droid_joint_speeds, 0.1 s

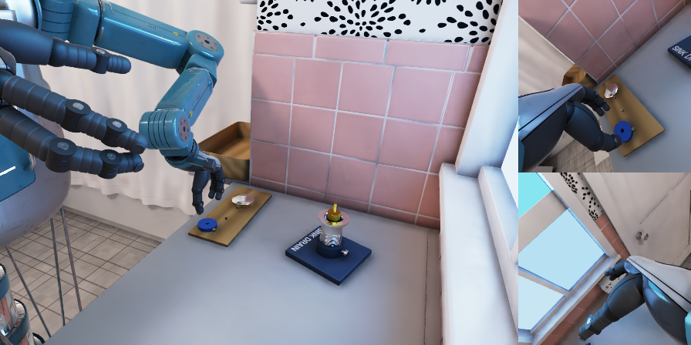R joints 40 -6 -31 134 -8 -109 112, 476 -20 395, 57 75 -33, 67 -66 -34, 96, tips 15 -12 123, 21 106 124, 4 106 125. L joints 64 57 -96 126 50 -113 168, 316 336 77, 0 2 -100, 7 -100 -2, 50, tips 15 -14 124, 24 -79 125, 6 -79 125. Torso joints 372. Base. Camera 695 -228 469, -38 82 -43, 90 43 3

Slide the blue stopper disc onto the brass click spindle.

[0.00, 0.00, 0.00, 0.00, 0.00, 0.00, 0.00, 0.00, 0.000, 0.000, 0.000, 0.000, 0.000, 0.000, 0.000, 0.000, 0.000, -0.05, -0.01, 0.00, 0.04, 0.01, -0.02, 0.14, 0.47, 0.000, 0.000, 0.000, 0.000, 0.000, 0.000, 0.000, 0.000, 0.000, 0.000, 0.000, 0.000, 0.00]
